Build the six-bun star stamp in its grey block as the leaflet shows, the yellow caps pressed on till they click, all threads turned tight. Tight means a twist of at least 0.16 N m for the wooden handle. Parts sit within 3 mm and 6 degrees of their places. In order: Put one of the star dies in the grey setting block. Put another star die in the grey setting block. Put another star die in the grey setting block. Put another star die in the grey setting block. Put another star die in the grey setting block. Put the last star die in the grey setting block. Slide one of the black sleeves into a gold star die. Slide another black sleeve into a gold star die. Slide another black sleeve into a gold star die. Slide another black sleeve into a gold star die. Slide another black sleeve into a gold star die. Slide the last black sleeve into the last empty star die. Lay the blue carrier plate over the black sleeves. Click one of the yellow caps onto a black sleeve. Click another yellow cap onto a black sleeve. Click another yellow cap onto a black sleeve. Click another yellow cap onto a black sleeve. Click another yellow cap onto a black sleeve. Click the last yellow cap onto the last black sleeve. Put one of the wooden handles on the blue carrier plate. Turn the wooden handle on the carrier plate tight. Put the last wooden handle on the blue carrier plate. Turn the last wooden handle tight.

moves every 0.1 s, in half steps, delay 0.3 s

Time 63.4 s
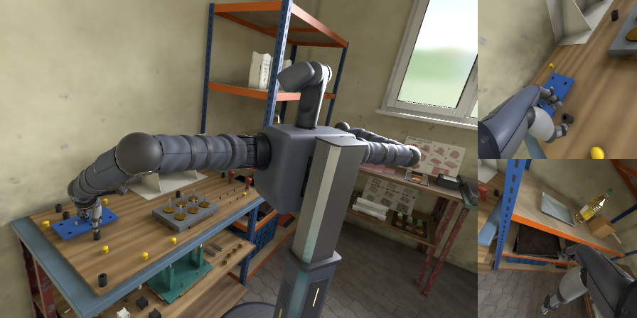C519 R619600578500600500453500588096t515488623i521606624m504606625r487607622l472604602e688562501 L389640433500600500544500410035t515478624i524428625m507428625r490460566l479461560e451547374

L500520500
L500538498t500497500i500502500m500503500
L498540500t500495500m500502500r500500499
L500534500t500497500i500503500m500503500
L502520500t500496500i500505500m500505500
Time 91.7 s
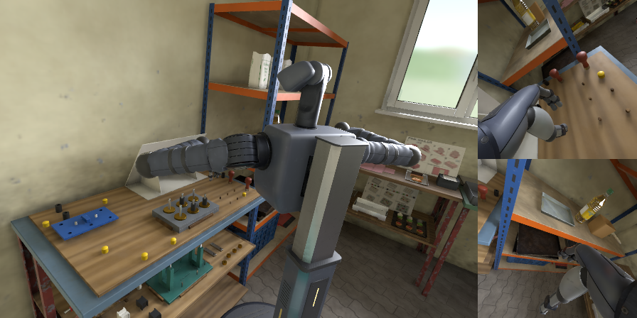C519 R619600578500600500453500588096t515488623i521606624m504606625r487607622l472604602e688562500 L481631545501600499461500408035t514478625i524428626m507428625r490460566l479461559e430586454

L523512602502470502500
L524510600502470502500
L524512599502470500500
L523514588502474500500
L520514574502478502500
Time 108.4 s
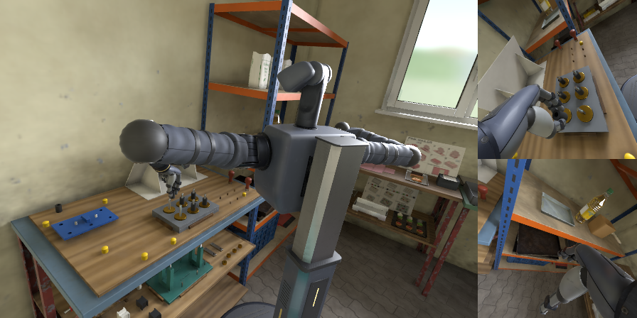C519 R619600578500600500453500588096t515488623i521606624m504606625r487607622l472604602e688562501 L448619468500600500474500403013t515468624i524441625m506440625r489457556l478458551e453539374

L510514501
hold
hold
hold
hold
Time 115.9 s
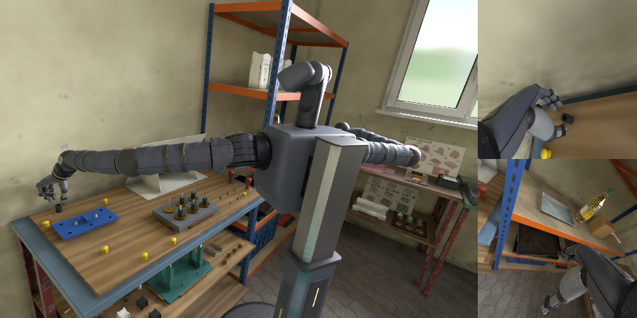C519 R619600578500600500453500588096t515488623i521606624m504606625r487607622l472604602e688562500 L332640468500600500597500477034t515478624i524428625m506429625r490460566l478461560e425573426

L500518500t500496500i500503500m500504500
Lm500504500
Lt500497500i500504500m500504500
Lt500497500i500503500m500504500
Lt500497500i500503500m500504500
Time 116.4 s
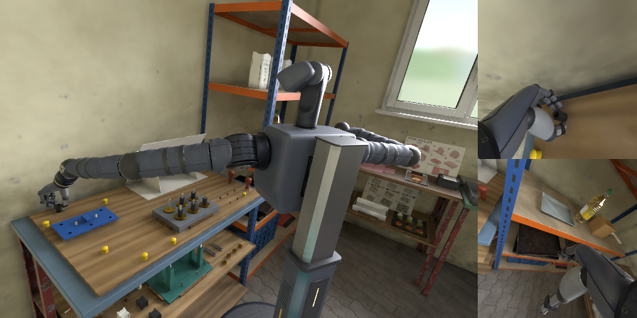C519 R619600578500600500453500588096t515488623i521606624m504606625r487607622l472604602e688562500 L332649468500600500597500477028t515474624i524431625m506432625r490460566l478461560e425578430

Lt500497500i500503500m500505500
Lt500497500i500504500m500505500
L500500500t500501500m500499500
Li500504500
Li500504501
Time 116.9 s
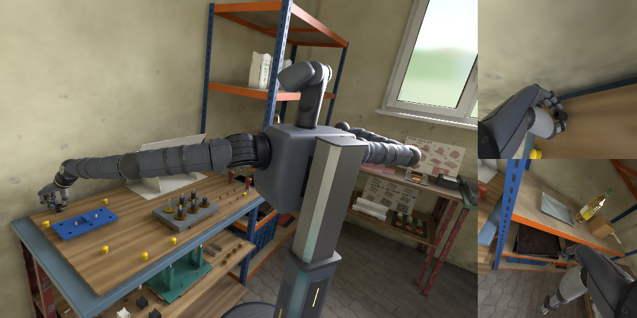C519 R619600578500600500453500588096t515488623i521606624m504606625r487607622l472604602e688562500 L332648468500600500597500477018t515470624i524436625m506438625r490460566l478461560e425578430

Li500504500
Lt500495499i500500499m500503499
Lt501490498i499502498m500505498r500499498l501499498
Lt501491498i499501499r500500497
Li499503499m500504499l501499497
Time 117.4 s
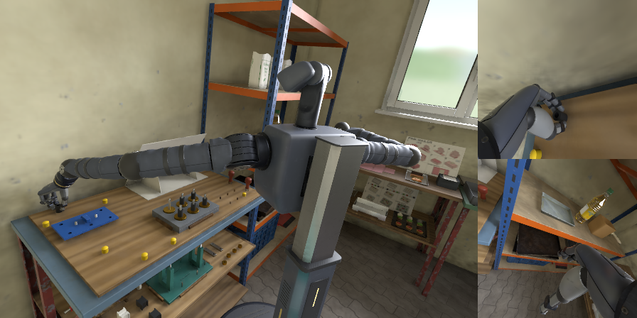C519 R619600578500600500453500588096t515488623i521606624m504606625r487607622l472604602e688562500 L332649468500600500597500477018t515472624i524441626m506437625r490460566l478461560e425578430

Lt500491498i499504499m500505499r500500497
L500496500t500490497i499506498m500506498r500500497l501500498
L500480500500498500500l500500498
L502464500t501489497m499507497r500500497l500500498
L516458502500506500500t501488497l500500498
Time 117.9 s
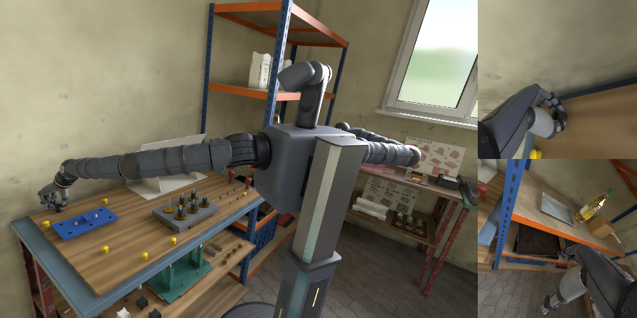C519 R619600578500600500453500588096t515488623i521606624m504606625r487607622l472604602e688562500 L332649468500600500597500477015t515469624i523440625m506438625r490460563l479460557e425578430

L534460505500514500500r500499497l500499498
L562466507500522500500t501487496i499506498m500507497l500499498
L589474511500532500500t501485496i499507498m500508497r500499498l500499498
L605480511500538500500t501484495m500509496r500499499
L612482510500538498500r500499499l500499499
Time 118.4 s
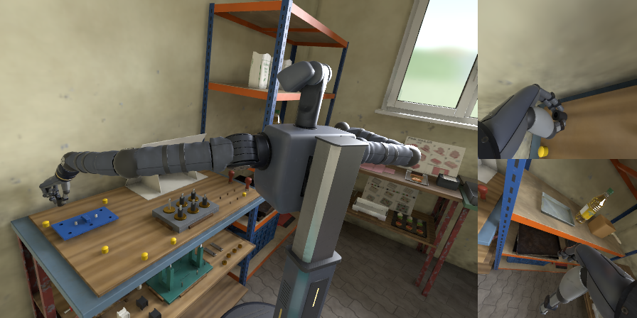C519 R619600578500600500453500588096t515488623i521606624m504606625r487607622l472604602e688562501 L335640468499600500596500473014t515468624i523441625m506439625r490460559l479460553e425572421

L612480508500538498500r500499499
L610478506500538498500r500499499e527452441
L609476504500536498500e530458446
L609474502500534498500e532462450
L609474500500532498500
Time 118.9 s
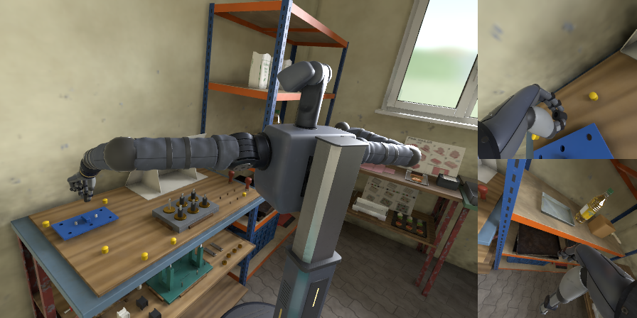C519 R619600578500600500453500588096t515488623i521606624m504606625r487607622l472604602e688562501 L362634471498600500583501444013t515468624i523441625m506439625r490458556l478458551e431557400

L609474504500532498500
L608478506498532498500
L608480508500532498500
L609484512500532498500
L609488516500532498500
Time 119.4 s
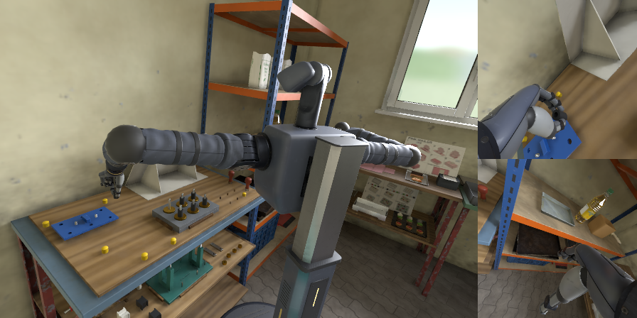C519 R619600578500600500453500588096t515488623i521606624m504606625r487607622l472604602e688562501 L392627472498600500561501421013t515468624i523441625m506439625r490458556l478458551e439546387

L609492518500532498500e509496491
L604496519500532498500e505502493
L592500518500528498500
L577506513500522498500
L555510512500516500500
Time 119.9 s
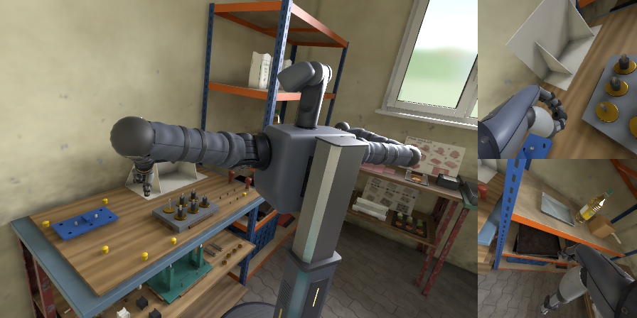C519 R619600578500600500453500588096t515488623i521606624m504606625r487607622l472604602e688562501 L422623475499600500535500407013t515468624i523441625m506439625r490458556l478458551e445540382

L533512507500510500500
L516508504500506498500
hold
L500500500
hold
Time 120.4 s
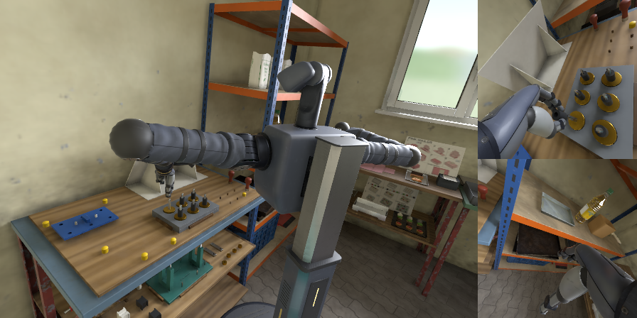C519 R619600578500600500453500588096t515488623i521606624m504606625r487607622l472604602e688562501 L440625479499600500518500402013t515468624i523441625m506439625r490458556l478458551e443542383

hold
L500502500
L500504500
L502508500
L502510500t500485495i499506498r499499500
L500510500
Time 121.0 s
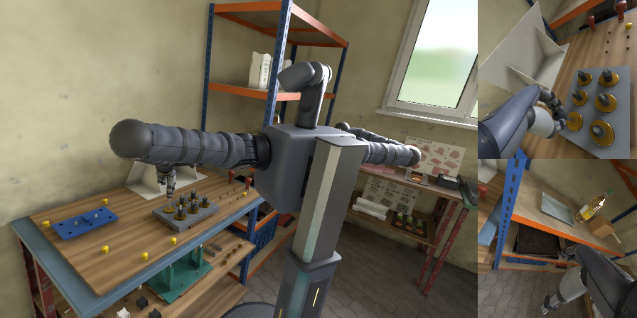C519 R619600578500600500453500588096t515488623i521606624m504606625r487607622l472604602e688562501 L441625479500600500516500401013t515468624i523441625m506439625r490458556l478458551e443542383

L498510500
L500510498
L502510500
L502510500
L500510500
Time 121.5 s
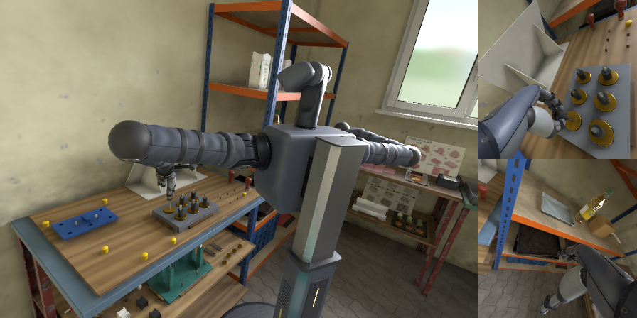C519 R619600578500600500453500588096t515488623i521606624m504606625r487607622l472604602e688562501 L441628479500600500516500401013t515468624i523441625m506439625r489457556l478458551e442543384

L500510500
L500512500
L500512500
L500510500
L498510500
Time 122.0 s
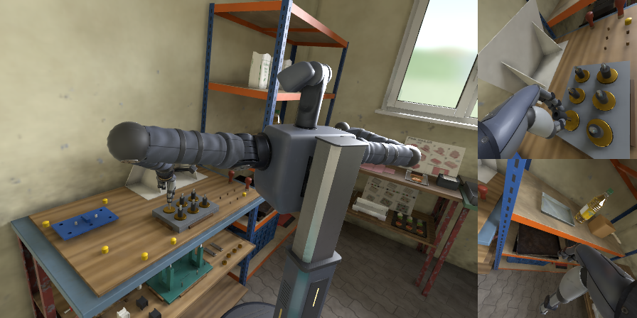C519 R619600578500600500453500588096t515488623i521606624m504606625r487607622l472604602e688562501 L441631479500600500516500401013t515468624i523441625m506439625r489457556l478458551e441544385

L500510500
L500510498
L500510500
L500510500
L500510500
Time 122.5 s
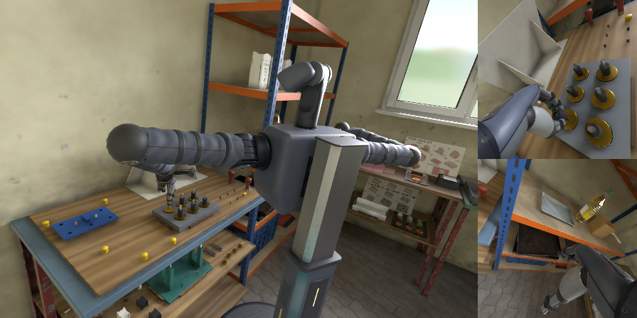C519 R619600578500600500453500588096t515488623i521606624m504606625r487607622l472604602e688562501 L441634479500600500516500401013t515468624i523441625m506439625r489457556l478458551e440546386

L500512500
L500512500
L500510500i499505498m499510495
L500510500
L500510498t500492498i500503499m500505498
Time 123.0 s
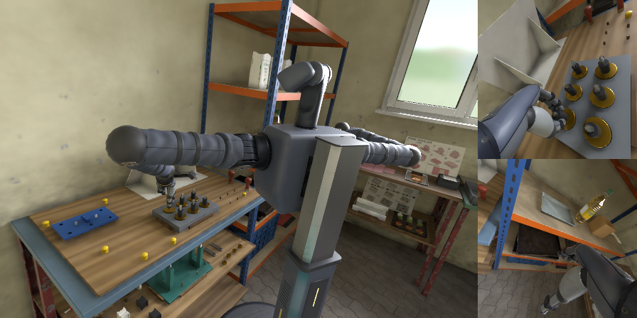C519 R619600578500600500453500588096t515488623i521606624m504606625r487607622l472604602e688562501 L441637479500600500516500401013t515468624i523441625m506439625r489457556l478458551e439547387

L498510498t500499500i500500501m501500500
L498508500t500502500i500499500m501498500
L500504500t500503500i500498500m500497500
Lt500504500i500496500m500496500
Lt500505500i500493500m500495500r500501502l500501501
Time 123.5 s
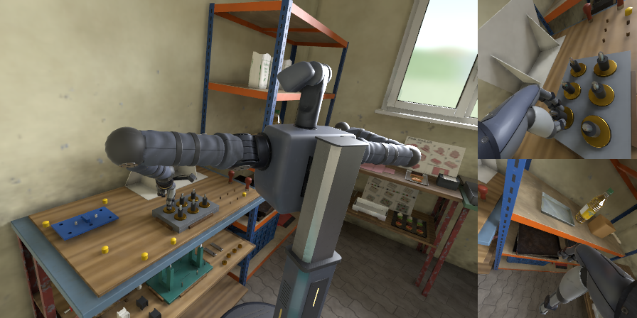C519 R619600578500600500453500588096t515488623i521606624m504606625r487607622l472604602e688562501 L441640479500600500516500401015t515469624i524440626m506438625r489457556l478458551e438548388

Lt500503500r500500504l501502505
Lr500501504l500501503
L500484500l501502504
L500466500r501503504l501502503
L500454500
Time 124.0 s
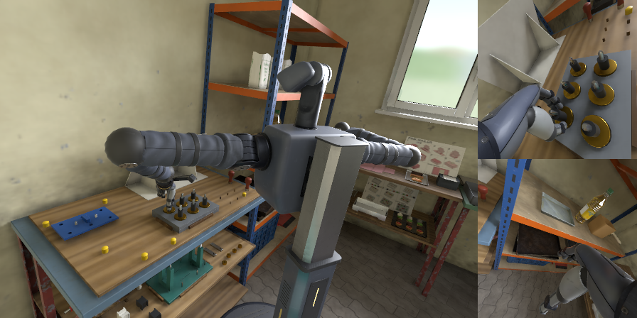C519 R619600578500600500453500588096t515488623i521606624m504606625r487607622l472604602e688562501 L441640479500600500516500401027t515474624i524433625m506432625r490458559l478460554e438548388

L498452502r500501505
L473462508500504500500r500500502l500500501e507488495
L441474518498508500500r500500502
L416484524498514500500r500500501l500499501
L399490526500518500500
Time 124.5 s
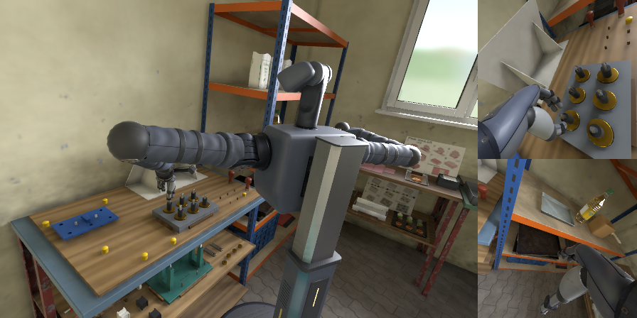C519 R619600578500600500453500588096t515488623i521606624m504606625r487607622l472604602e688562501 L440630479500600500516500401027t515474624i524432625m506432625r490460565l479462558e441544385

L392494521502518500500l500499501
L391494514502520500500
L391496502500522500500
L390500492500524500500
L392502476500526502500
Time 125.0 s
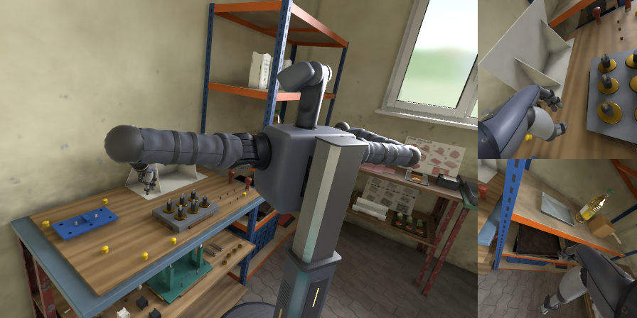C519 R619600578500600500453500588096t515488623i521606624m504606625r487607622l472604602e688562500 L418627484500600499504499400027t515474624i524432625m506432625r490460566l478461559e437547390

L396504463500530502500
L407506444500532502500
L418510427500534502500
L434514414500536500500
L449520408500536500500
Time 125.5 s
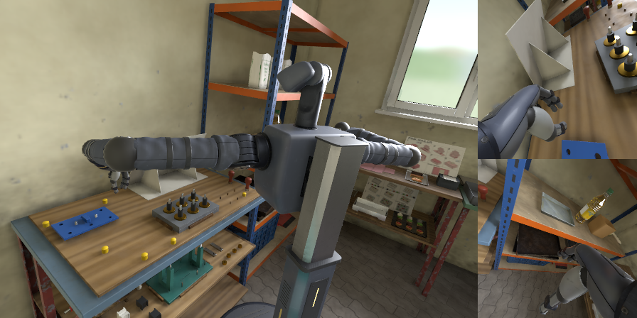C519 R619600578500600500453500588096t515488623i521606624m504606625r487607622l472604602e688562500 L388627480500600500480500402027t515474624i524432625m506432625r490460566l478461559e430557401

L462526412500532502500
L475532424498528502500
L486532445496520501500
L494530469496510499500
L498522486498504500500
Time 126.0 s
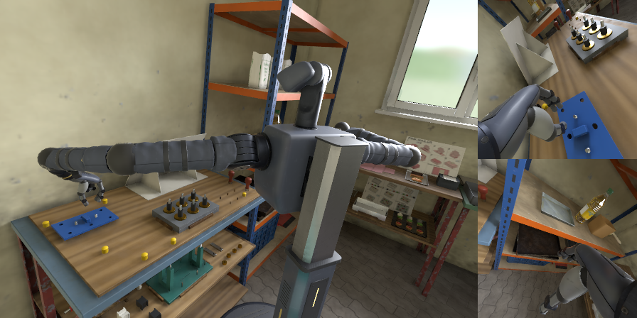C519 R619600578500600500453500588096t515488623i521606624m504606625r487607622l472604602e688562500 L371632456500600501448501415027t515474624i524432625m506432625r490460566l478461559e427565411

hold
hold
hold
hold
L498516498
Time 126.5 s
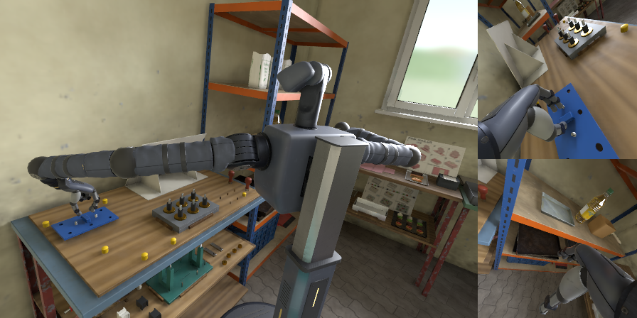C519 R619600578500600500453500588096t515488623i521606624m504606625r487607622l472604602e688562500 L370637450500600500442500419027t515474624i524432625m506432625r490460566l478461559e426570416

L499534496t500498500i500502500m500502500
L500538498t501495499r500500499
L500528500t500497500i500502500m500502500r500499500
L500516500t500496500i500504500m500504500
Li500504500m500504500
Lt500497500i500504500m500504500
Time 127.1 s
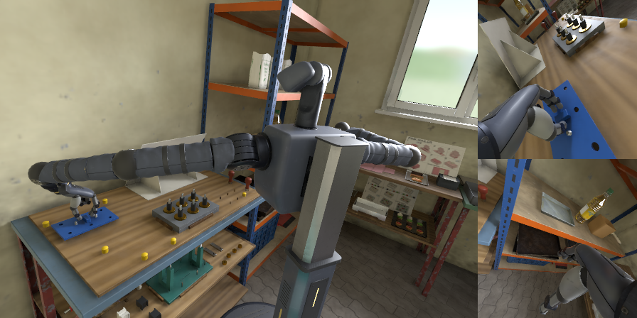C519 R619600578500600500453500588096t515488623i521606624m504606625r487607622l472604602e688562501 L370643450500600500442500419024t515473624i524434625m506433625r490460566l478461559e426573419

Lt500497500i500505500m500504500
Lt500497500i500505500m500504500
Lt500497500i500499500m500505500
Lt501491497i499504498m500503498r500500499
Lt502481493i498509496m499508496r500500497l501500497
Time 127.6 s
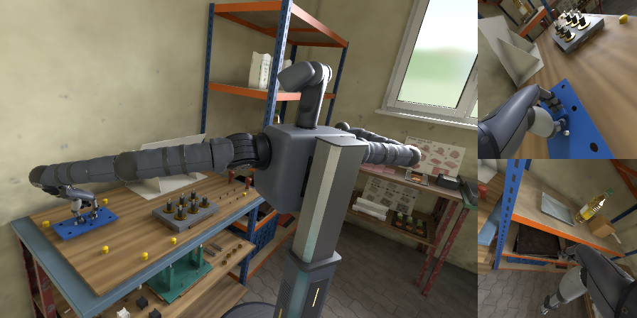C519 R619600578500600500453500588096t515488623i521606624m504606625r487607622l472604602e688562501 L370645450500600500442500419015t515468624i524438625m506438625r490459566l478461559e426574421

Lt503473488i498514495m499512493
Lt503475489r500500497
Lr500500497l501500498
L500492502l501499498
L500472502r500500497l500500498
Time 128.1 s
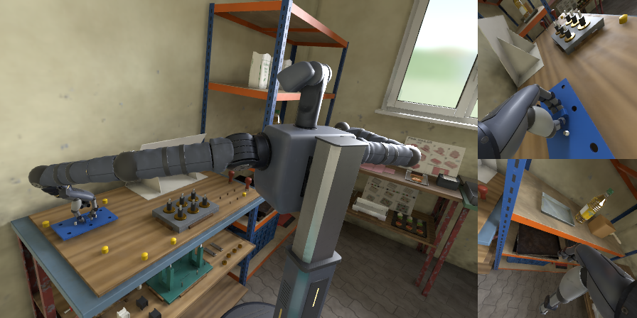C519 R619600578500600500453500588096t515488623i521606624m504606625r487607622l472604602e688562501 L370645449500600500442500419010t515465623i524440625m506440625r490459563l479461557e426574421

L505452505r500500497l500500498
L522432517
L542426532500502500500r500499497l500499498
L562438547500504500500
L578454558500504500500
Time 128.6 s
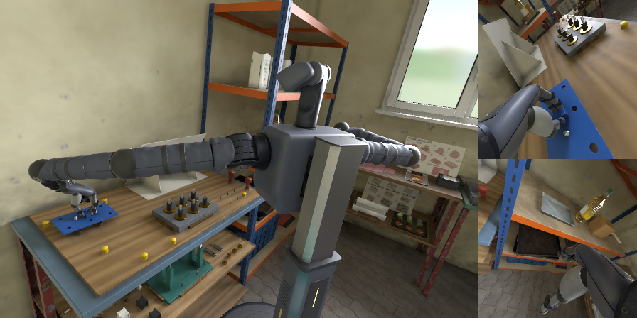C519 R619600578500600500453500588096t515488623i521606624m504606625r487607622l472604602e688562501 L371638451500600500442500419010t515465623i524440625m506440625r491460559l479460554e426571417

L588466561r499499499l500499499
L591472558502502498500
Re498500500 L595476554502502498500e515482470
L597478553i497514495r500499499
L598482549
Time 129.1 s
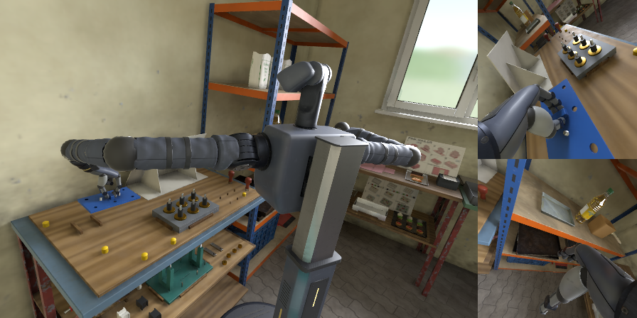C519 R619600578500600500453500588096t515488623i521606624m504606625r487607622l472604602e688562501 L390625465499600499440499420010t515465623i524440625m506440625r490458557l478459552e430558401

L599484545
L601488543
L603488541
L606492538
L604494533
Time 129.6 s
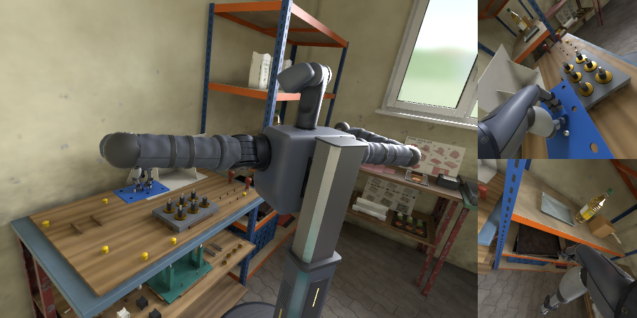C519 R619600578500600500453500588096t515488623i521606624m504606625r487607622l472604602e688562501 L413621477499600499439499421010t515465623i524440625m506440625r490457556l478459551e434553394

L605498528500498500500
L602504521
L587510511502496498500
L568516502
L543522498
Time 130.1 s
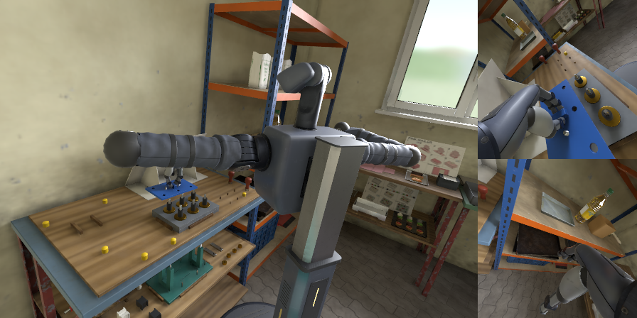C519 R619600578500600500453500588096t515488623i521606624m504606625r487607622l472604602e688562501 L445619488499600499440499420010t515465623i524440625m506440625r490457556l478459551e434552394

L523522497
hold
hold
L500498500
Lt502476490
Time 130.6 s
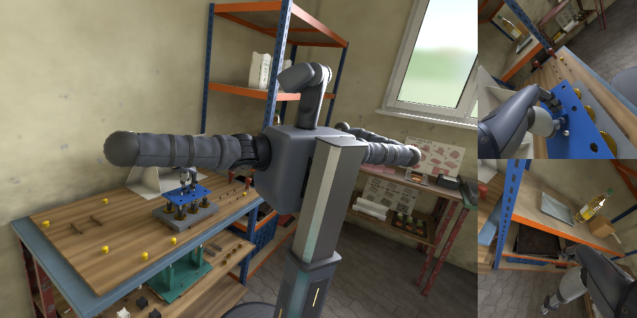C519 R619600578500600500453500588096t515488623i521606624m504606625r487607622l472604602e688562501 L458624488500600500441500419010t515465623i524440625m506440625r490457556l478459551e433552395

hold
hold
L500500500
L502502498
L502506498
L502508498
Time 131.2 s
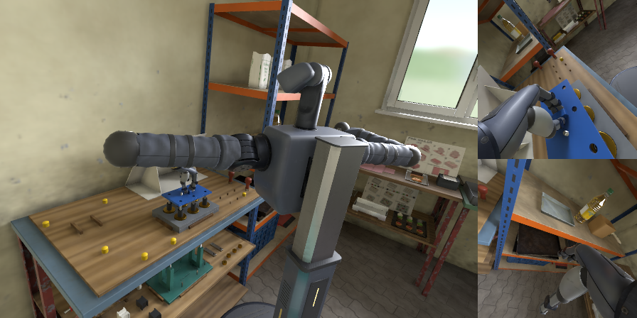C519 R619600578500600500453500588096t515488623i521606624m504606625r487607622l472604602e688562501 L458624488500600500441500419010t515465623i524440625m506440625r490457556l478459551e433552396

L500508500
L500508500
L500508500
L500508500
L500508500
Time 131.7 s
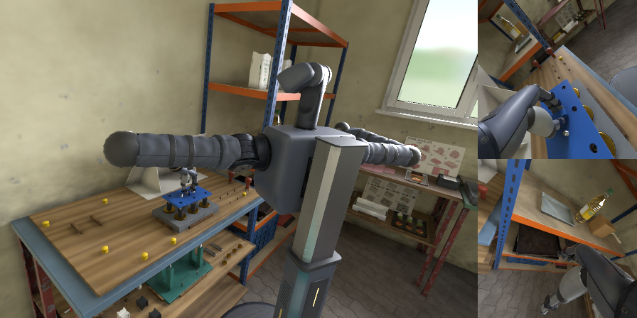C519 R619600578500600500453500588096t515488623i521606624m504606625r487607622l472604602e688562501 L458626488500600500441500419010t515465623i524440625m506440625r490457556l478459551e433553396

L500508500
L500510500
L500510498
L500510498t501484495i499509497m500508497
L500510500t500496499i500502499m500502499
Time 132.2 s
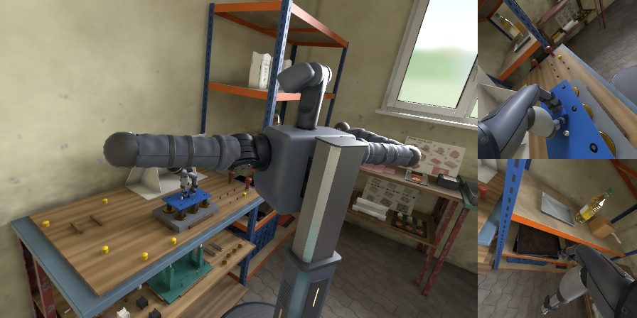C519 R619600578500600500453500588096t515488623i521606624m504606625r487607622l472604602e688562501 L458629488500600500441500419010t515465623i524440625m506440625r490457556l478459551e432554397

L500508500t500501500i500499500m500499500
Lt500502500i500497500m500497500
Lt500503499i500496500m500496500
Lt500505500i500494500m500495500r500500501l500500501
Lt500505500i500494500r500500503
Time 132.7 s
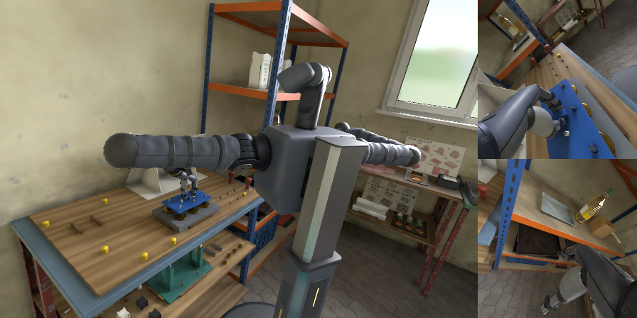C519 R619600578500600500453500588096t515488623i521606624m504606625r487607622l472604602e688562501 L458632488500600500441500419013t515467624i524440625m506439625r490457556l478459551e432554397

L500500500498498500500i500494501r500501503l501502505
L500498500t500502501m500498501r500502507l500501503
L502496500m500498501l501503504
L500496500r500500504l501502503
Li500501500r500500502l501501503
